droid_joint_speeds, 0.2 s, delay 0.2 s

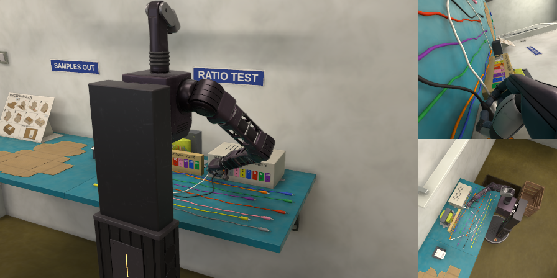R joints 45 25 -86 72 107 -10 -95, 510 34 39, 53 22 -82, -5 97 22, 2, tips 15 28 90, 15 47 92, 6 38 53, -9 36 47, -18 36 43. Torso joints 792. Base. Camera -935 -717 724, 84 46 -30, 48 -88 0

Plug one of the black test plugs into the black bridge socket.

[0.00, -0.01, 0.00, 0.00, -0.02, 0.01, 0.02, 1.00, 0.000, 0.000, 0.000, 0.000, 0.000, 0.000, 0.000, 0.000, 0.000, 0.000, 0.000, 0.000, 0.000, 0.000, 0.000, 0.000, 0.000, 0.000, 0.00]
